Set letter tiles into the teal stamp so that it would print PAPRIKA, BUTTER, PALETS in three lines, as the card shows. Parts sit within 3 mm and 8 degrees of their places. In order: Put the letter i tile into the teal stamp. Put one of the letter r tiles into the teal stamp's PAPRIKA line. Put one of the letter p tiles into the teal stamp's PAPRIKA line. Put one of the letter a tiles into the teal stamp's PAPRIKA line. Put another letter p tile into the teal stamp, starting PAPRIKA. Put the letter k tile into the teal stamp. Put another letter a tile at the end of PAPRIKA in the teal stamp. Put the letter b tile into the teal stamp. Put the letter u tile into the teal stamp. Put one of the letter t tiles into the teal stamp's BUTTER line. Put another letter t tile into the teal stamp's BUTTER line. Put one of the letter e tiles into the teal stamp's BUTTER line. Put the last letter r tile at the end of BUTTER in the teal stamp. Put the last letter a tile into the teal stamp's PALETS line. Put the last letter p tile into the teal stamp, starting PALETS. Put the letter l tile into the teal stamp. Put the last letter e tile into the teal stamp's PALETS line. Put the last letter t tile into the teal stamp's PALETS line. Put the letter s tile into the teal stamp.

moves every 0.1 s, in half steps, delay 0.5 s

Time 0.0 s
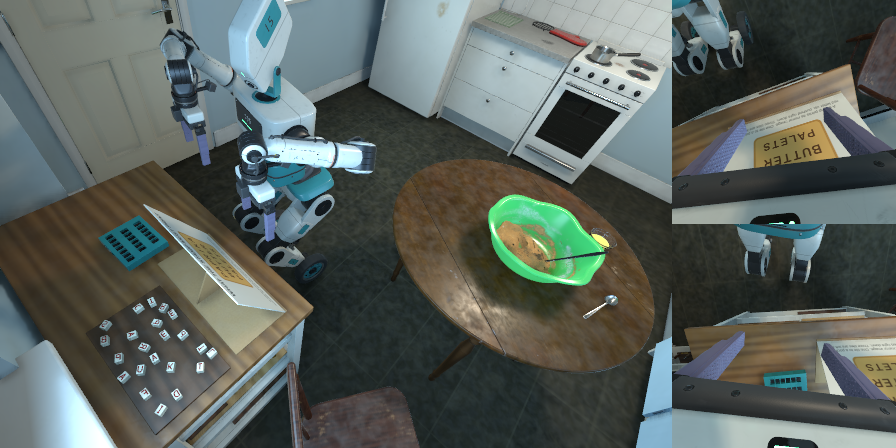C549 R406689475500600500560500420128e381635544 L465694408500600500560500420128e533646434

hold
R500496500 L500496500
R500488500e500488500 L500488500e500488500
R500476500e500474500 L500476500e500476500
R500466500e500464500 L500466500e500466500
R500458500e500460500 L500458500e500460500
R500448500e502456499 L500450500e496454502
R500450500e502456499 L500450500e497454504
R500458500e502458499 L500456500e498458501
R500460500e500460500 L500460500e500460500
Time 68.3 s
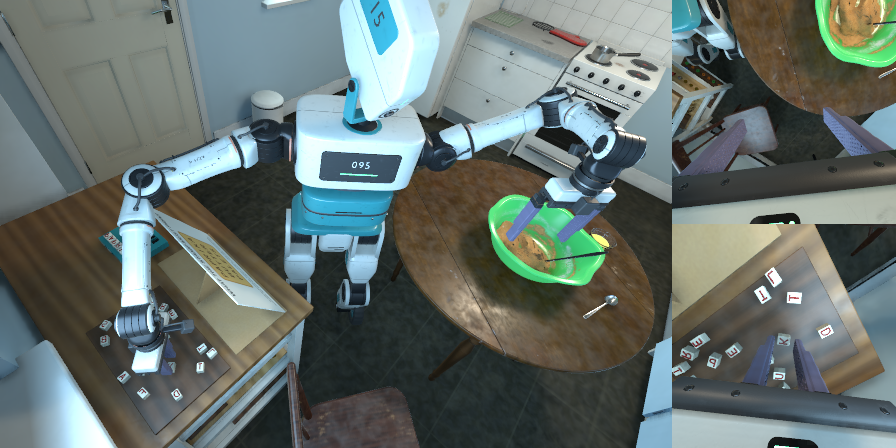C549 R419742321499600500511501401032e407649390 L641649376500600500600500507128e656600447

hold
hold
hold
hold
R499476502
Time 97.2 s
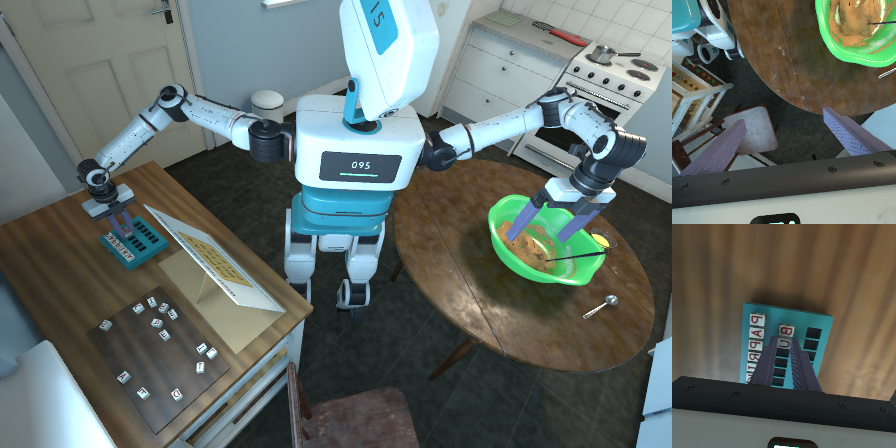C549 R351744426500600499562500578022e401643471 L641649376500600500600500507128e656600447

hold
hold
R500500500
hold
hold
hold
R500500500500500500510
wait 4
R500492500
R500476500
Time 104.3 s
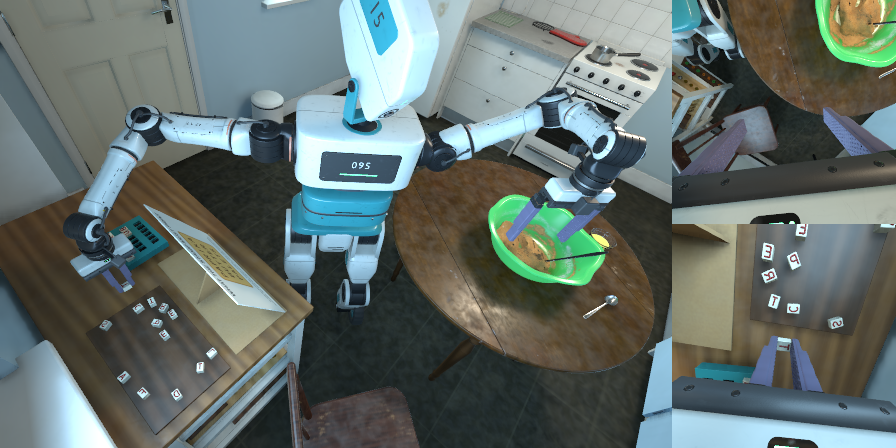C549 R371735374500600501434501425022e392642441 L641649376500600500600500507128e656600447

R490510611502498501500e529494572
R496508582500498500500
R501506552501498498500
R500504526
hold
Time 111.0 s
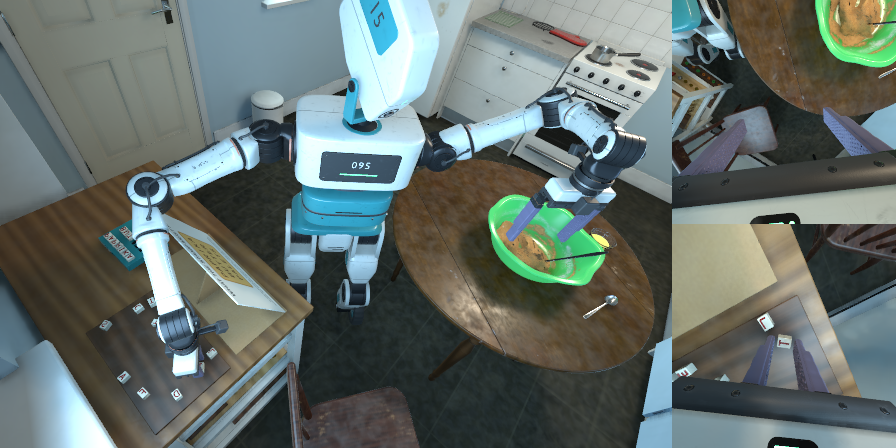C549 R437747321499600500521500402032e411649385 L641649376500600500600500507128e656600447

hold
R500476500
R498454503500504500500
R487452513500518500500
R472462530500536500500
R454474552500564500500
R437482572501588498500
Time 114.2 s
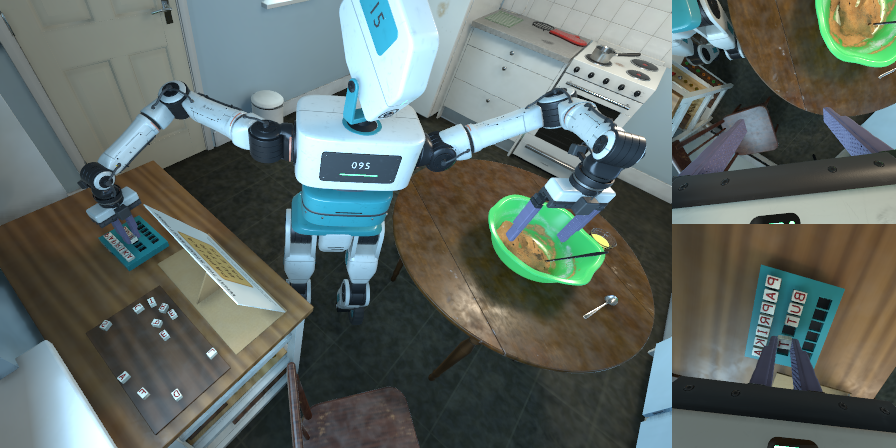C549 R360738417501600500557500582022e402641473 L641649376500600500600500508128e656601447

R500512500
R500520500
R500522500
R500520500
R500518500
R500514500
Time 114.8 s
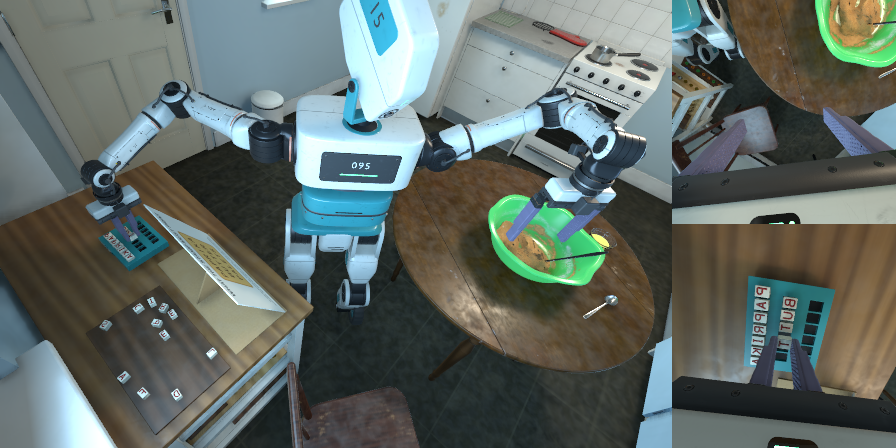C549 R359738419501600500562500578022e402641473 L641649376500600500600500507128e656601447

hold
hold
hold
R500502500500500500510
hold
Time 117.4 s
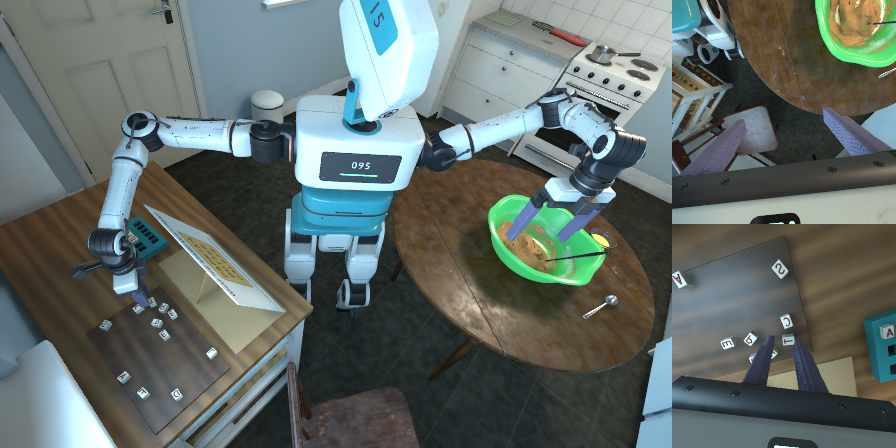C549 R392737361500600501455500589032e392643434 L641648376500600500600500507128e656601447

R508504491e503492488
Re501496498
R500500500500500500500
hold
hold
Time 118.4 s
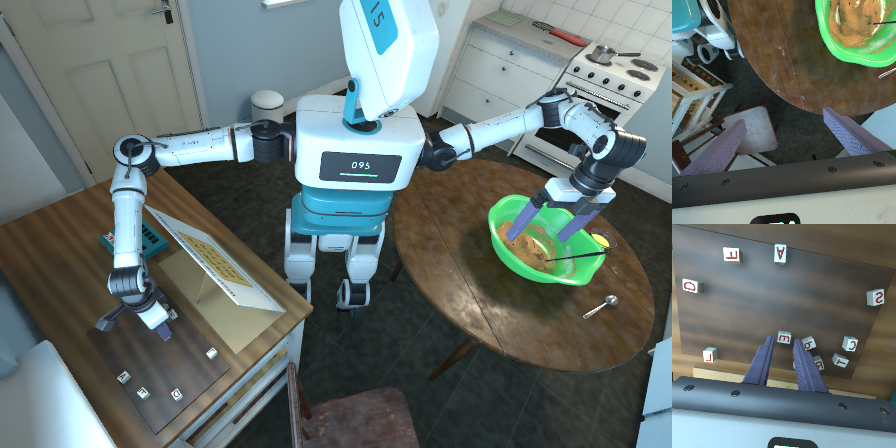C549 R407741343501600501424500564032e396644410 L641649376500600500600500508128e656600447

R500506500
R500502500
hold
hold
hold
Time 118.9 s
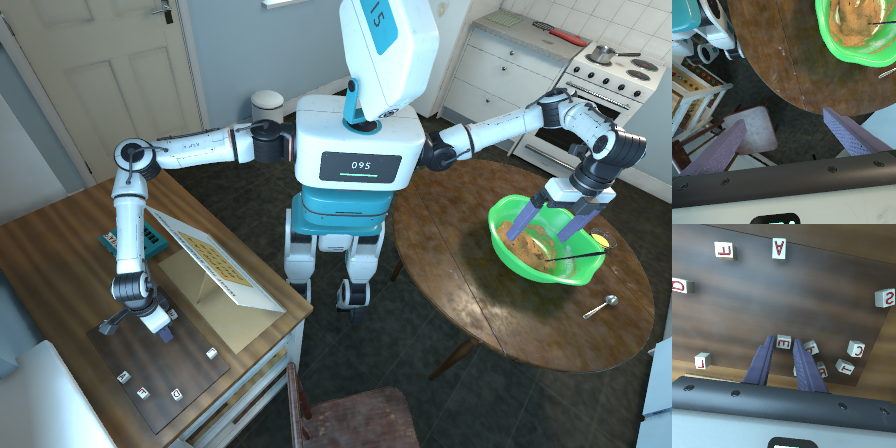C549 R407747343501600501424500564032e397645408 L641649376500600500600500507128e656600447

hold
R500478500
R496454502
R483450513500510500500
R463460529500522500500
R437474553500540500500
R416482573500556500500
R411490584500562500500
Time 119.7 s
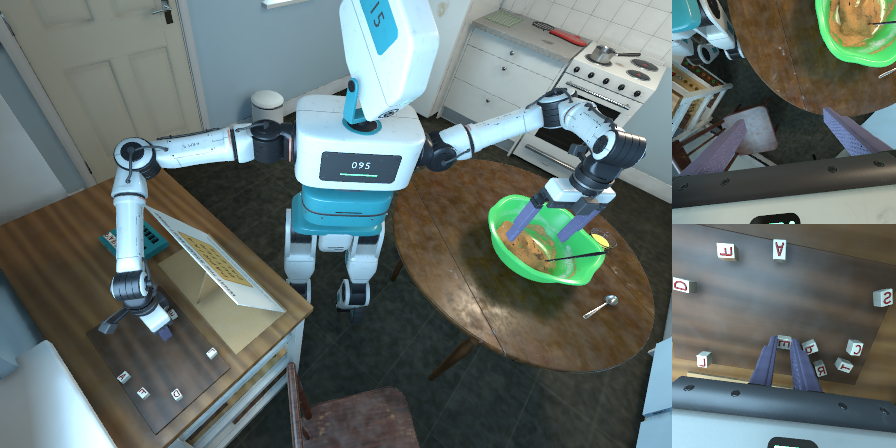C549 R407744343501600501424500564022e397645409 L641649375500600500600500507128e656600447

R415496589500562500500
R423500591500562500500e501502583
R429500597502562501500e505504583
R439500603502560501500e510504583
R448502607500560500500
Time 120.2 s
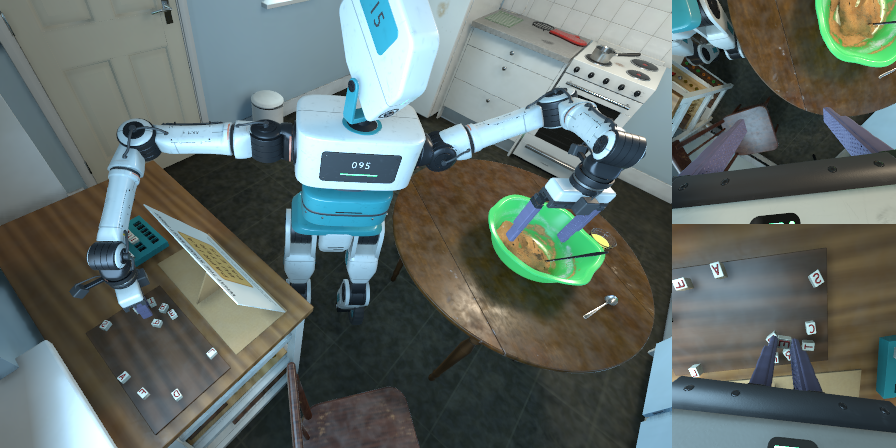C549 R392735356501600500451500587022e393643425 L641649376500600500600500507128e656600447

R455504611500562500500
R462506615503560499500e525494578
R471508609503556499500e528496573
R477510594502548501500e528498562
R486510569500534500500
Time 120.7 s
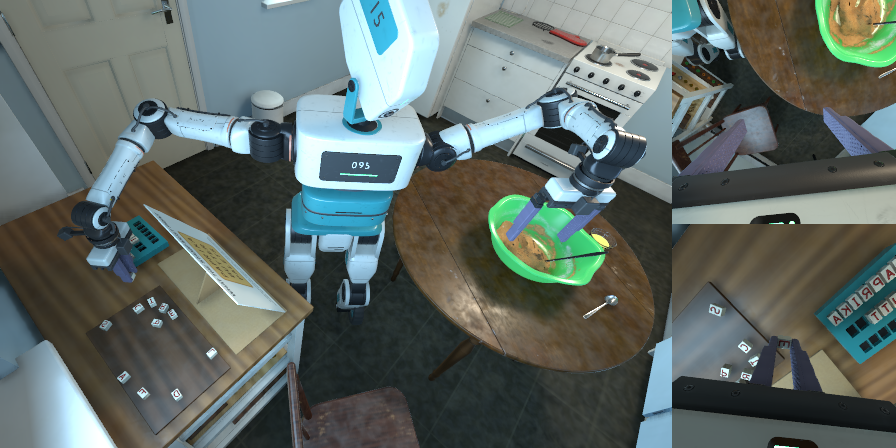C549 R372735383501600499508501600022e393643449 L641648376500600500600500507128e656600447

R493508542500520500500
R495504520502510501500
hold
hold
hold
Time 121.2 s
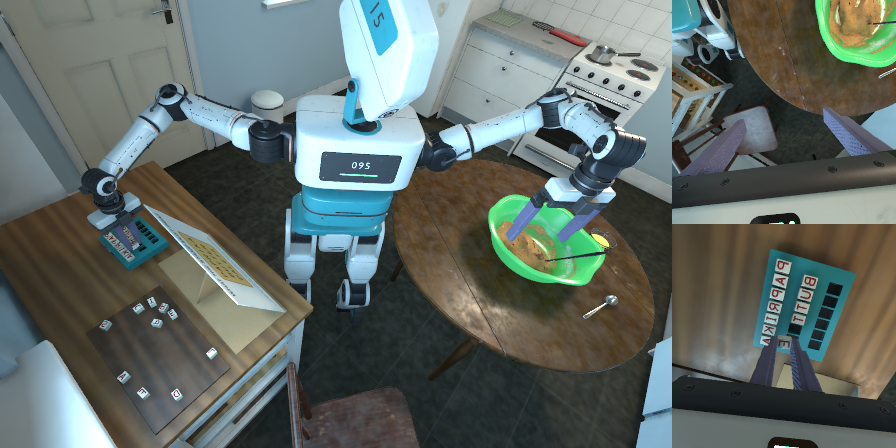C549 R364737412500600499557500582022e401642470 L641648376500600500600500508128e656601447

R500512500
R500522500
R500524500
R500520500
R500516500
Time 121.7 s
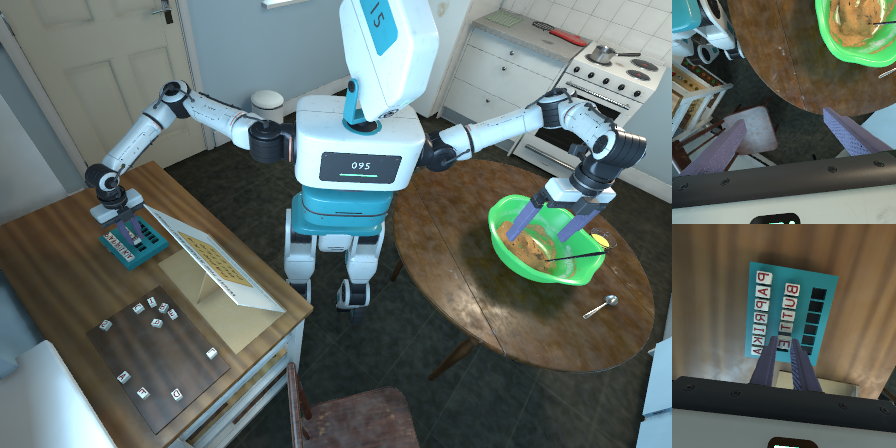C549 R363738416500600500562500578022e402641473 L641649376500600500600500508128e656601447

R500512500
R500508500
hold
R500502500
hold
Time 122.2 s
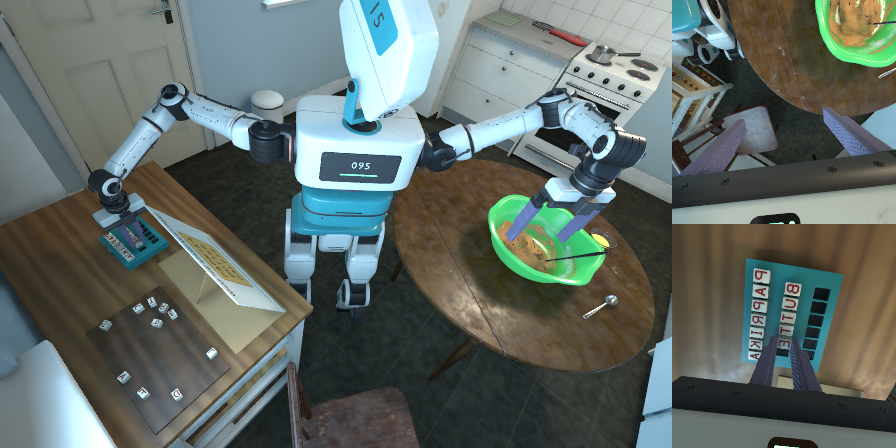C549 R363743416500600500562500578022e401642472 L641649376500600500600500507128e656601447

R500502500500500500510
hold
hold
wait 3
R500496500
R500484500
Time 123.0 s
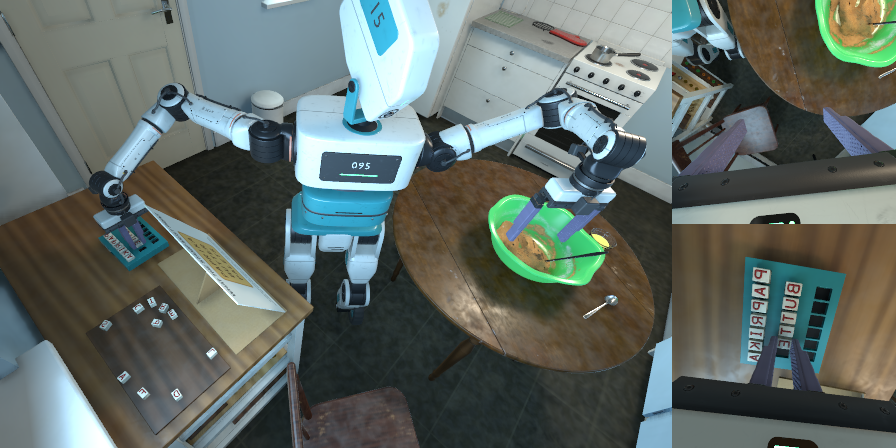C549 R363744416500600500562500578022e401642471 L641649376500600500600500507128e656601447

R499470497e505496510
R500470477500496500500e498498496
R500476451500492500500e486500473
R508484418501486498500e476502448
R520488395501480498500e471508428
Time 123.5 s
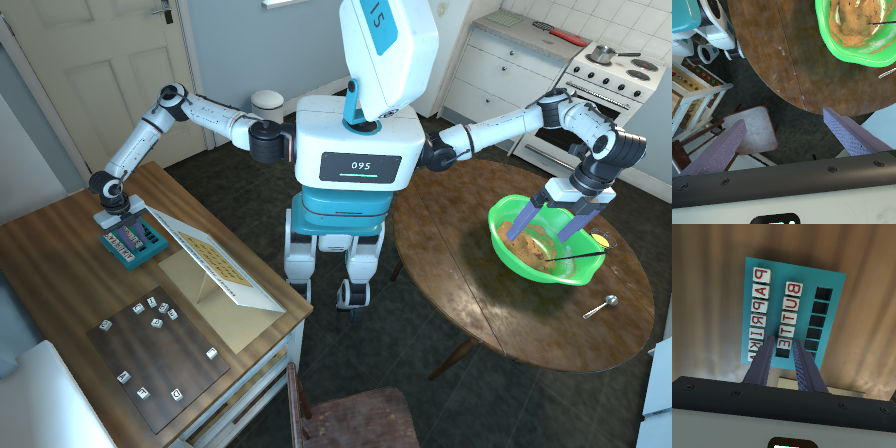C549 R363744416500600500562500578032e401642471 L641649376500600500600500508128e656601447

R538494396500478500500
R557498408499478502500
R573500420500478500500
R583500426498478499500
R586506429498478499500
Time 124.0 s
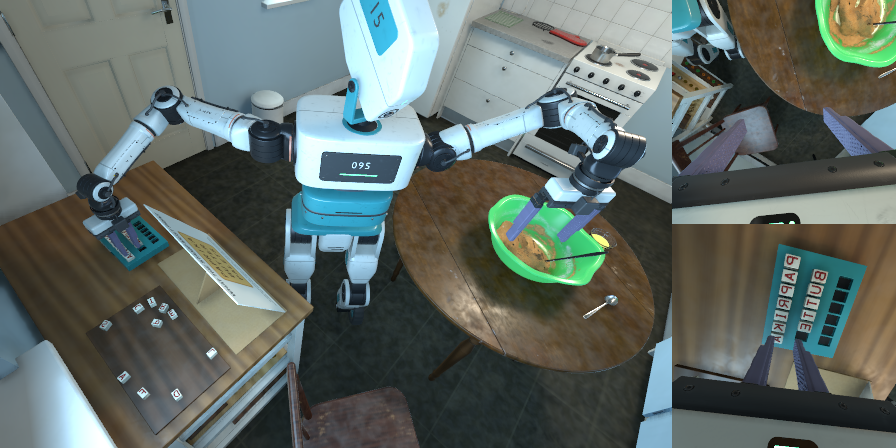C549 R364737402501600500555500583032e399642466 L641648376500600500600500507128e656601447

R587510431500478500500
R578512438500480500500
R565514444498482499500
R546514460498488499500
R527512475500492500500
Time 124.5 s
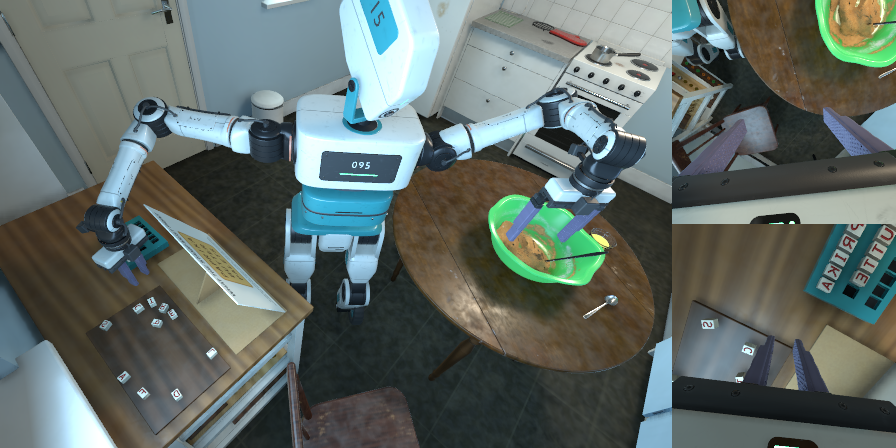C549 R382737378500600500536500593032e393642449 L641649376500600500600500507128e656600447

R513506487
hold
hold
hold
hold
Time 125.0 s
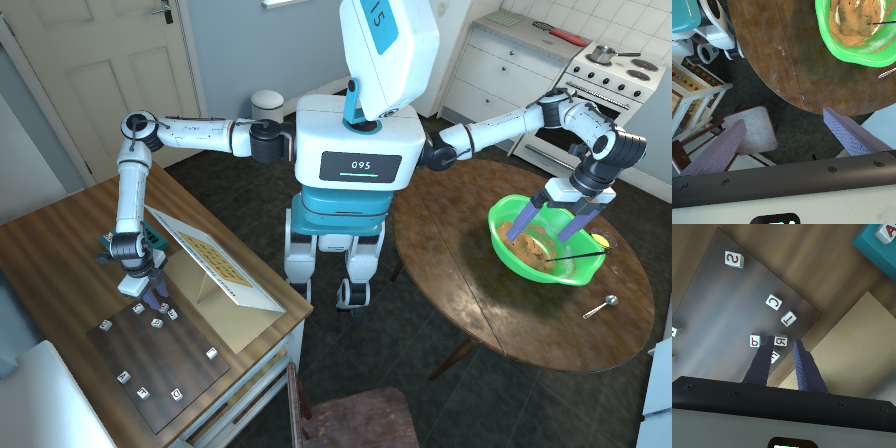C549 R400740364500600500521500598032e392642433 L641649375500600500600500507128e656600447

R497516501
R497530501
R499528502
R501520498500500500478
R500512500
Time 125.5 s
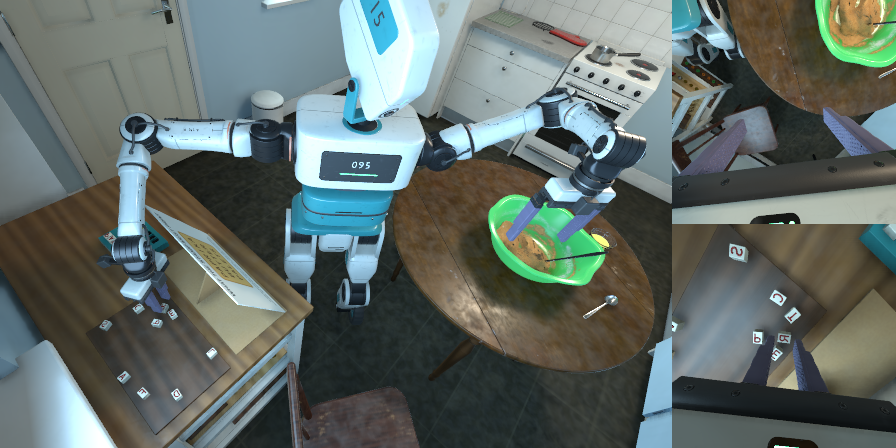C549 R401741362500600500520500598032e392642431 L641649376500600500600500507128e656600447

R500506500
hold
R500502500
hold
hold
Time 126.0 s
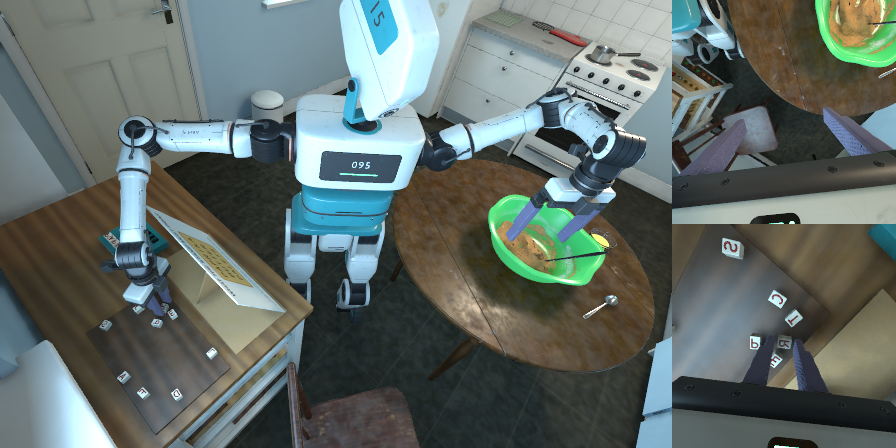C549 R400747362500600500520500598032e392643428 L641649376500600500600500507128e656600447

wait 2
R500478500
R498454503
R485450512498504499500
R471462524500508500500e501502545
R445474539501514498500e503506553
R421482552501520498500e503504560
R409490557500522500500e504498554
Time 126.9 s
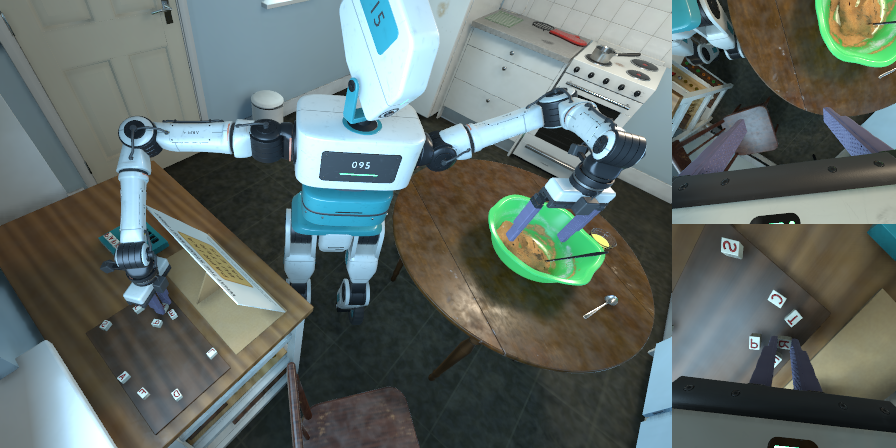C549 R400745362500600500520500598022e392643429 L641649375500600500600500507128e656600447

R407496556502522501500e506500544
R411500558502522501500e506500536
R416502564499522502500e506502536
R436504578499522502500e510500548
R461504591502522501500e516500562
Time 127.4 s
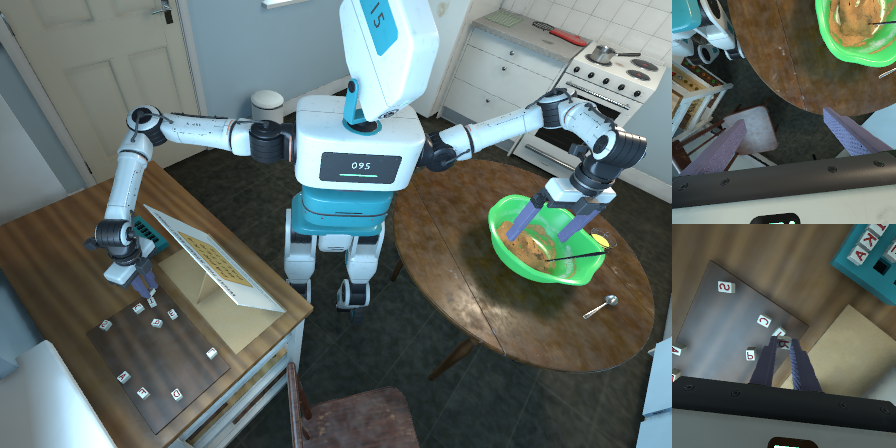C549 R389736371501600499531500595022e392643442 L641648375500600500600500508128e656601447

R489508599502520501500e524494576
R509510600500518500500e531492583
R516508578500512500500e528494564
R516508550500506500500e520496540
R509506524503504499500e508496517
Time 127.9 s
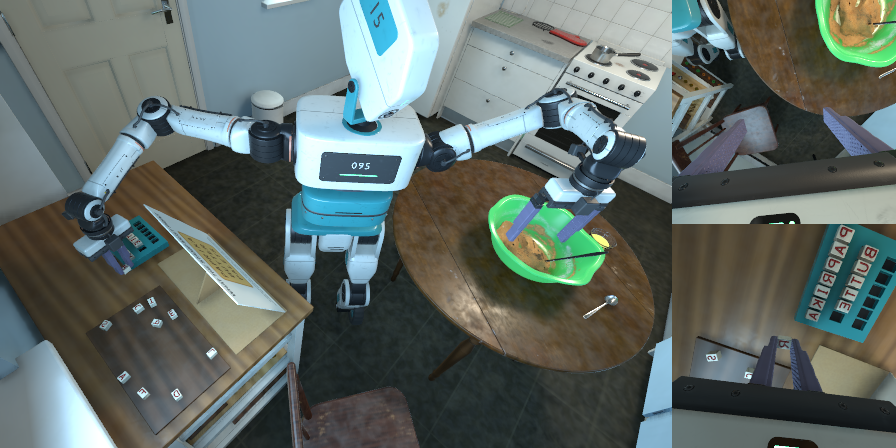C549 R366735389501600499550500586022e395643455 L641649376500600500600500508128e656601447

hold
hold
hold
R499512502
R499522502
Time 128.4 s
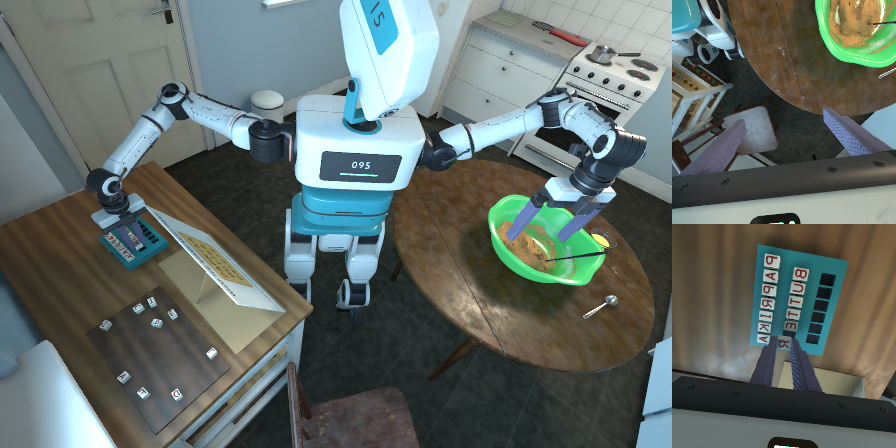C549 R367738412500600499562501579022e402642473 L641648376500600500600500507128e656600447

R498524499
R500520500
R500516500
R500516500
R500516500500502500500
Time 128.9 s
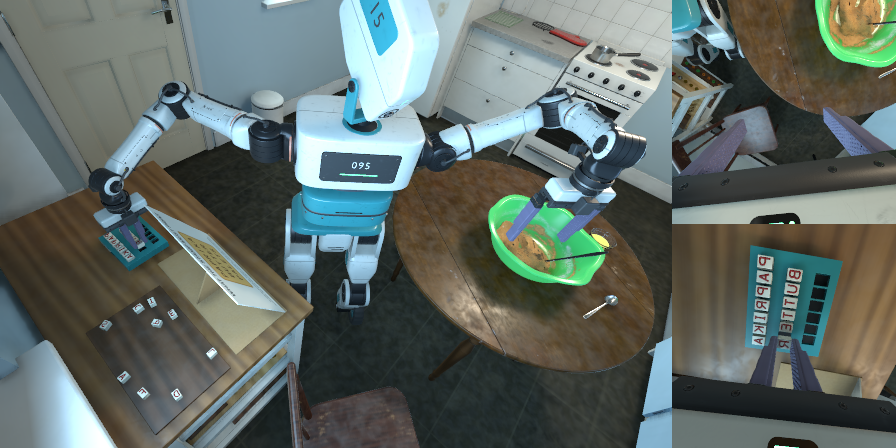C549 R367739413501600500562500578022e402642472 L641649376500600500600500507128e656601447

hold
hold
R500500500500500500500
hold
hold
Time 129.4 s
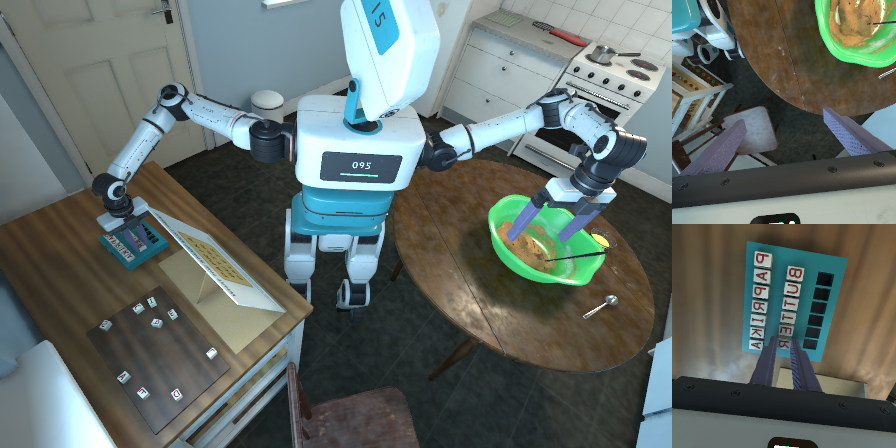C549 R367744413500600500562500578022e401643471 L641649376500600500600500508128e656601447

hold
R500500500500500500510
R500500500500500500505
hold
hold
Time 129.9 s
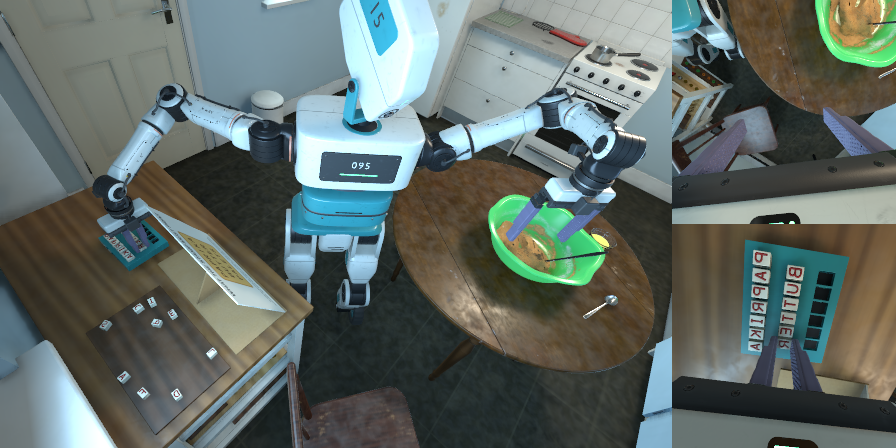C549 R367744413500600500563500578022e401642471 L641648376500600500600500508128e656601447

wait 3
R500488500498500499500
R500474500498498499500
R502470489500486500500
R507474476500468500500
R513482456498440499500e489502479
R516488439499416497500e482508461
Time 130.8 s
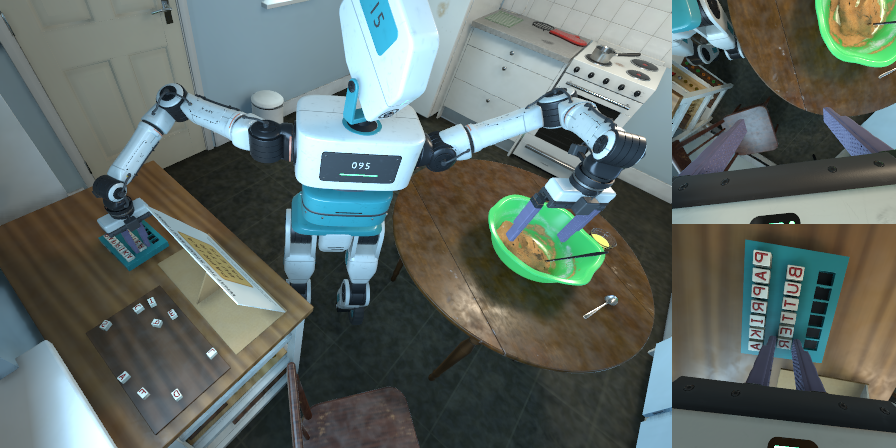C549 R367744413500600500563500578027e401642471 L641649376500600500600500508128e656601447

R517492431499404497500e478508449
R518496429499400497500e477506439
R520498430499400497500e479504438
R520500430501400498500e483506436
R518500429501400498500
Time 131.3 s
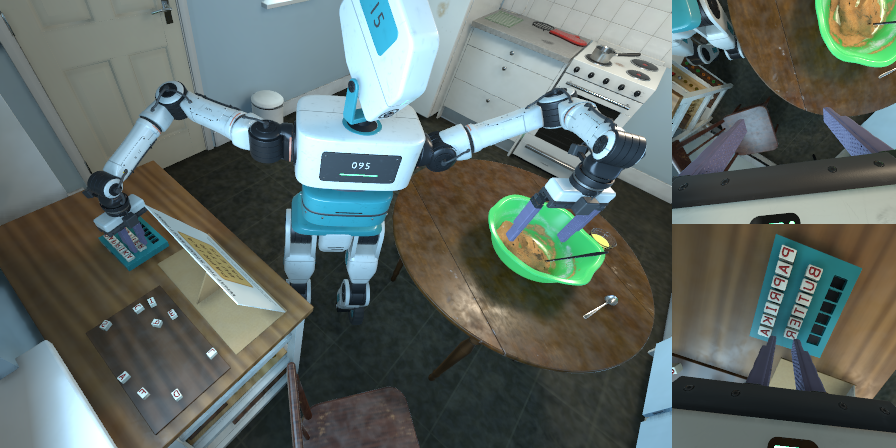C549 R369737408501600499541500591027e400641470 L641649376500600500600500508128e656601447

R517500431501400498500
R517500433501400498500
R517500431501400498500
R517500431502400501500
R516500428502400501500
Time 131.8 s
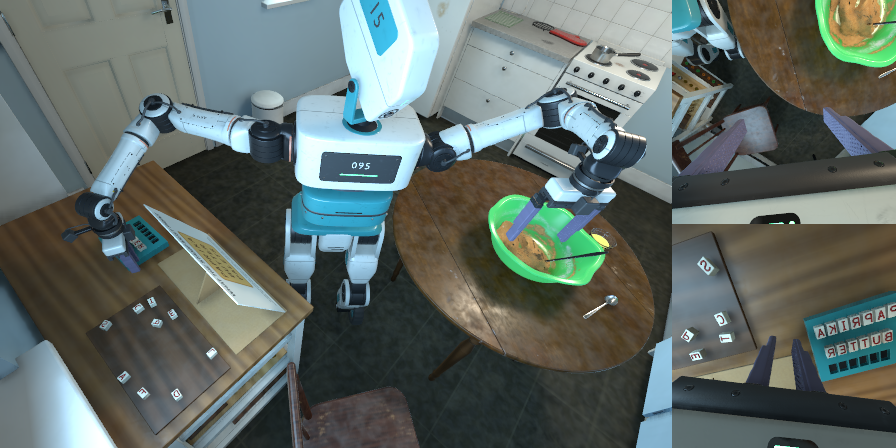C549 R374736388503600502450500586027e394643453 L641648376500600500600500507128e656600447

R515500429502400501500
R515500429502400501500
R515500429502400501500
R516500428502400501500
R516500428501400503500e514500443
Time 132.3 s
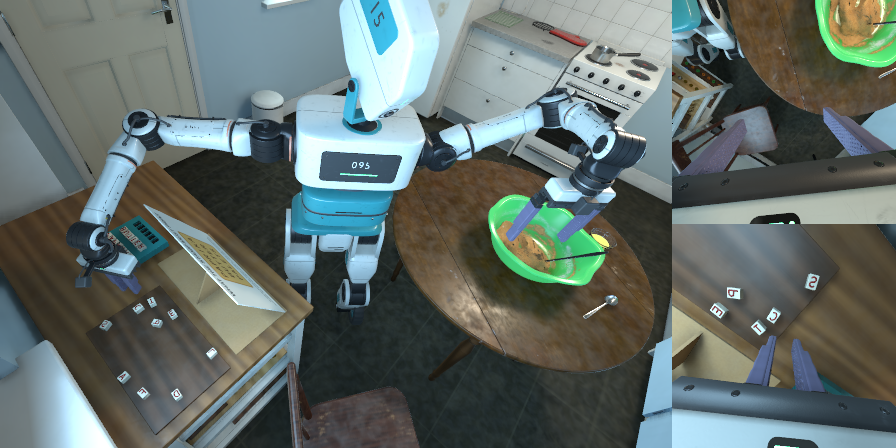C549 R378736369501600506400500508027e392642433 L641649376500600500600500507128e656600447

R517498426501400503500e516496447
R517498426499398502500e518496448
R517502426499398502500e520502452
R516504425498400503500
R517510426498402503500
